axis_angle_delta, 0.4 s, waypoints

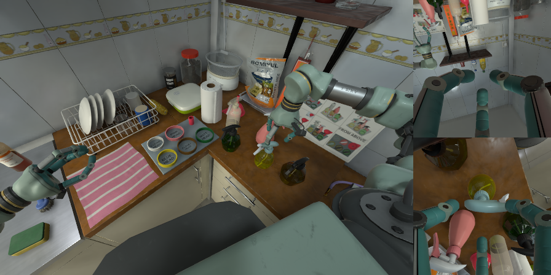R 378 -441 203, 0 0 -100, 65 76 0, 74, tips 0 -45 147, 39 23 147, -39 22 147. L 475 196 298, 50 -87 0, 80 46 -38, 26, tips 0 21 146, 18 -11 147, -18 -10 146. Base. Head -22 49. Camera 97 -30 673, 61 -25 -75, -38 -92 0

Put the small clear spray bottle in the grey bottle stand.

right position: -0.2 0.0 -2.4; rotation: 0.17 0.80 -0.57 0.8; gripper: 7.5; thumb: 0.0 0.0 0.0; index: 0.0 0.0 0.0; middle: 0.0 0.0 0.0
left position: 0.0 0.0 0.0; rotation: 0.70 -0.71 -0.05 0.1; gripper: 2.6; thumb: 0.0 0.0 0.0; index: 0.0 -0.1 0.0; middle: -0.1 0.0 0.0
base: 0.0 0.0 0.0
